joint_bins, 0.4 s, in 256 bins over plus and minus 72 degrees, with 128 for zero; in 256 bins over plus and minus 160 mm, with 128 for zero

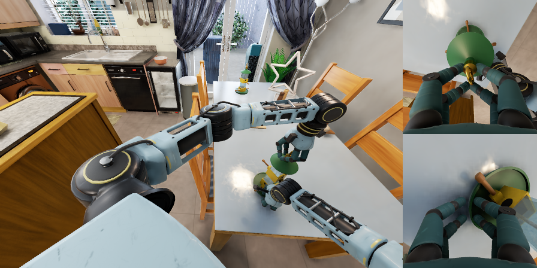R joints 73 1 -114 64 70 -49 50, 516 46 21, 26 13 -96, 86 42 29, 13, tips 19 -14 131, 19 15 131, -19 14 131, -19 -14 131. L joints 83 12 -73 58 77 -103 105, 565 87 262, -7 4 -100, -48 -88 0, 15, tips 19 16 130, 19 -16 130, -19 -6 127, -19 5 127. Torso joints 753. Base. Head 49 43. Camera 106 62 688, 48 55 -69, 75 -66 0

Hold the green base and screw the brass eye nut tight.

128 128 128 128 128 128 128 23 128 128 128 128 128 128 128 128 128 128 128 128 132 130 121 129 129 135 42 1 128 128 128 128 128 128 128 128 128 128 128 128 127 128 128 128 128 128
